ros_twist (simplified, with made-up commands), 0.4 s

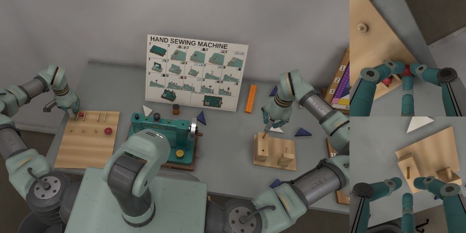R 487 -374 157, 0 0 -100, -82 -57 0, 22, tips 0 -19 146, 17 10 146, -16 9 146. L 520 447 23, 0 0 -100, 0 100 0, 10, tips 0 12 146, 12 -6 146, -11 -6 146. Base. Camera -129 -91 1047, 56 7 -83, 14 -99 1

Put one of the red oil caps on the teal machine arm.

right_twist: {linear: {x: 0.000, y: 0.000, z: 0.000}, angular: {x: 0.00, y: 0.00, z: 0.00}}
right_gripper: {position: 0.022}
right_thumb: {thumb_x: 0.000, thumb_y: 0.000, thumb_z: 0.000}
right_index: {index_x: 0.000, index_y: 0.000, index_z: 0.000}
right_middle: {middle_x: 0.000, middle_y: 0.000, middle_z: 0.000}
left_twist: {linear: {x: -0.001, y: -0.009, z: 0.028}, angular: {x: 0.00, y: 0.00, z: 0.00}}
left_gripper: {position: 0.000}
left_thumb: {thumb_x: 0.000, thumb_y: 0.000, thumb_z: 0.000}
left_index: {index_x: 0.000, index_y: 0.000, index_z: 0.000}
left_middle: {middle_x: 0.000, middle_y: 0.000, middle_z: 0.000}
cmd_vel: {linear: {x: 0.000, y: 0.000}, angular: {z: 0.000}}
